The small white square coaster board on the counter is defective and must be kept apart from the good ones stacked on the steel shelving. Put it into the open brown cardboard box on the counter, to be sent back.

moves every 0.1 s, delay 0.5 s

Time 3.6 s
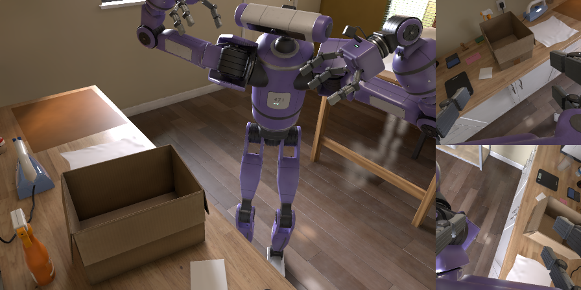C535 R489569520537577448428488431128e432591585 L565591448421558484480500598128e666621464

hold
R498504490
R495510474500501500497
R492515460
R490517453500502500500
R489518451
R490518451500502501497
R491519450500503501500e493491477
R492519450500503500500
R493520450500503500500
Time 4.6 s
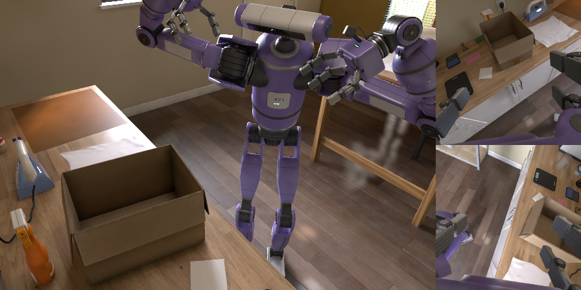C535 R486574507537578449428489432125e431590584 L565591448421558484480500598128e666621464

R494521450500504501497
R496521450501505501500
R497521450501505501500
R498523450501506501500
R500524451501506501500
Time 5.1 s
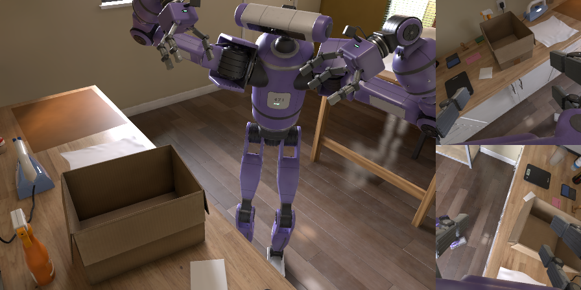C535 R482585479534579449425490434122e429585574 L565591447421559484480500598128e666621464

R502524452501506501500
R504524452501507501497
R505525452501508501500e503503454
R507526453502509501500e506503454
R509526454502509502500
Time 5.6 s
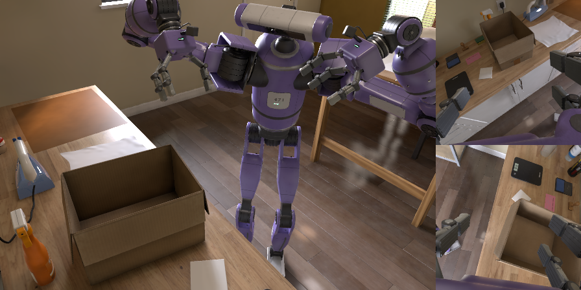C535 R481597452529581449420491441119e426581553 L565591447421559484480500598128e666621464

R510527454502509502500
R512527455502510501500
R514528456503511502500
R515529457503511502500
R517529457503511502500
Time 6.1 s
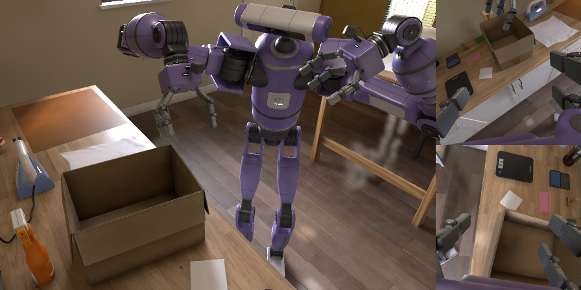C535 R484612425520584450413492452116e427582528 L565591448421559484480500598128e666621464

R517532460503511502500e528507456
R515535463503511502500
R512539466504510501500
R508545471505508501500
R504548476505507500500
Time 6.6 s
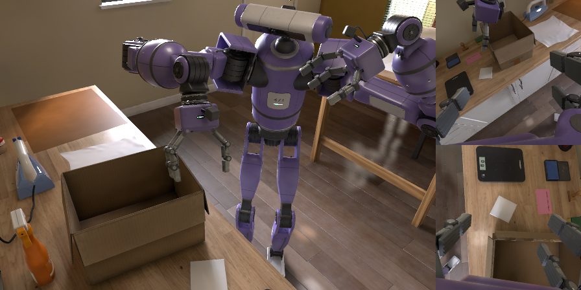C535 R492628401508588453406492468116e437587501 L565591448421559484480500598128e666621464

R500550481506506500500
R497551487506504500500
R494552491506502500500
R492551495505501499500
R493546497505501499500
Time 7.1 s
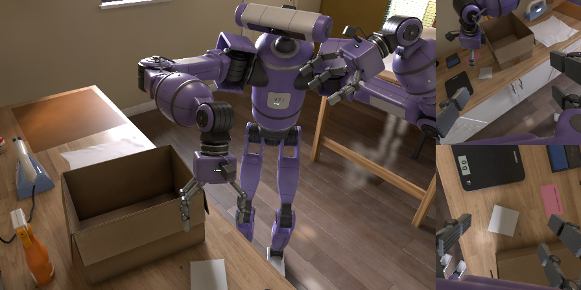C535 R499650383498592461402491484116e453594479 L565591447421559484480500598128e666621464

R494538498
R498529499501501500500
R499518500
R500507500500500500500
R500501500
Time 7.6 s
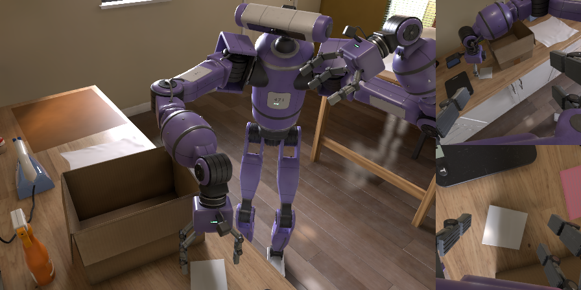C535 R496678377497596473401494489116e462608470 L565591447421559484480500598128e666621464

hold
hold
R500502501
R500507501500500500494
R500509501
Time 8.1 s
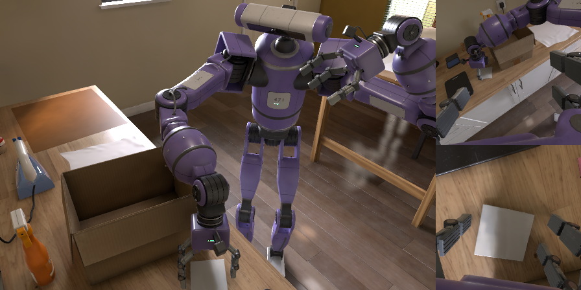C535 R495689377497597475401494489116e465615469 L565591448421558484480500598128e666621464

R500507501
R500504501
hold
R501500500
R501500499500500500480
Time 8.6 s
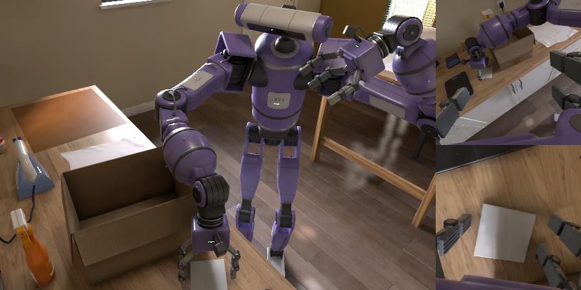C535 R496691377497597475401494489116e465616469 L565591448421558484480500598128e666621464

R500500500
hold
hold
hold
R500501500500500500495
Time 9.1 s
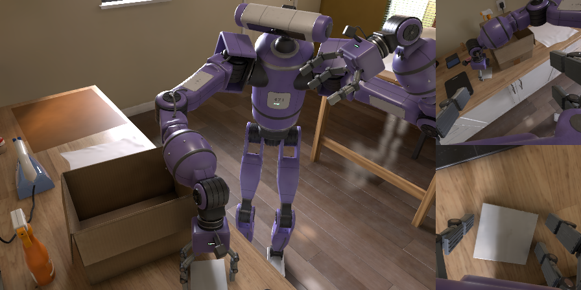C535 R496692377497597475401494489108e465617469 L565591448421558484480500598128e666621464

hold
hold
R500489500
R500475500e497484501
R500460499498499500500e494476503
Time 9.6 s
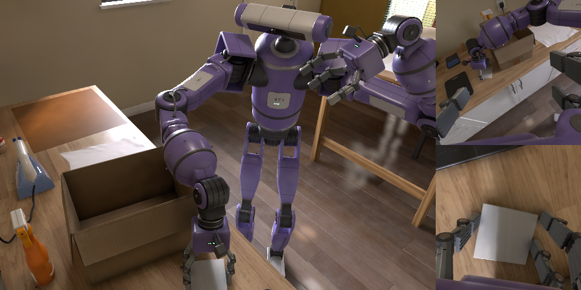C535 R496692377497597475401494489094e465617469 L565591448421558484480500598128e666621464

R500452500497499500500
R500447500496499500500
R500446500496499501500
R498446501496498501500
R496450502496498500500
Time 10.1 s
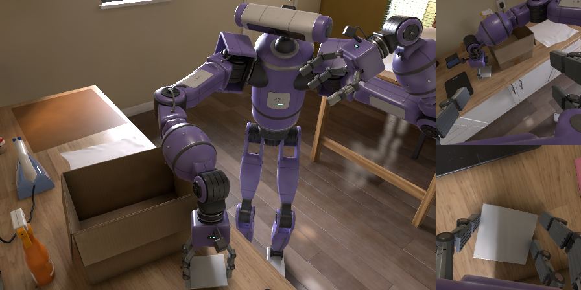C535 R495685377497597475401494489094e464614469 L565591447420558484480500598128e666621464

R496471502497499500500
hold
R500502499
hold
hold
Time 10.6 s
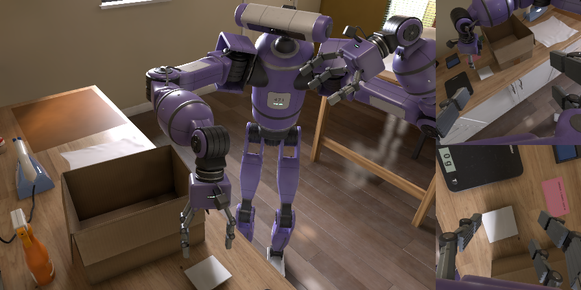C535 R495655378497594466401492487089e459600473 L565591447420558484480500598128e666621464

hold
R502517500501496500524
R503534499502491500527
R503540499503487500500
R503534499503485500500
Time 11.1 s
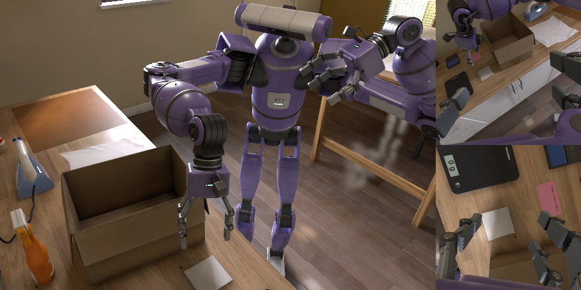C535 R494651378497594465401492486089e458597475 L565591447421558484480500598128e666621464

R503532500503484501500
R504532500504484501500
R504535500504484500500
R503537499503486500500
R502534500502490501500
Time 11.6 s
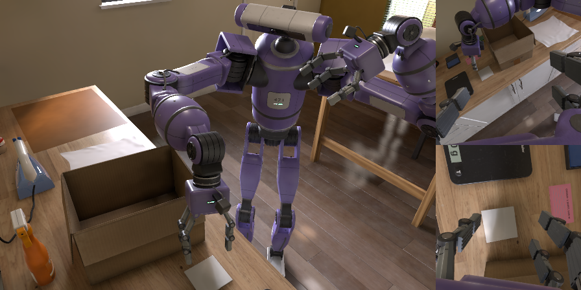C535 R495664378502595468405492471096e458602474 L565591447421558484480500598128e666621464

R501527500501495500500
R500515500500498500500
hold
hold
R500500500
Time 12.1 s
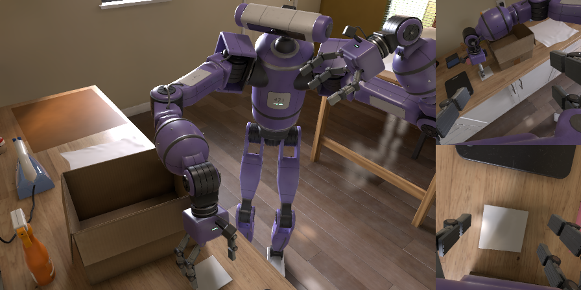C535 R497683378509597476417494444116e462613471 L565591447421559484480500598128e666621464

hold
R500505500
R500509501500501500494
R500509501
R500505500
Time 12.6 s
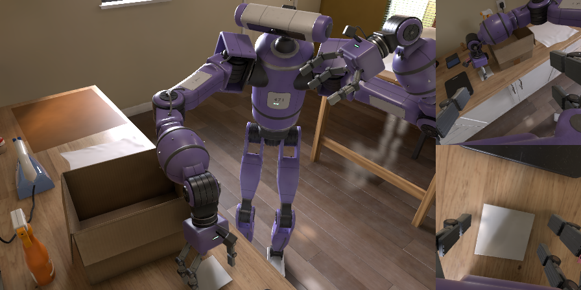C535 R497689378510597477419494442116e463617470 L565591448421558484480500598128e666621464

R500503500
hold
hold
R500499500500500500480
hold
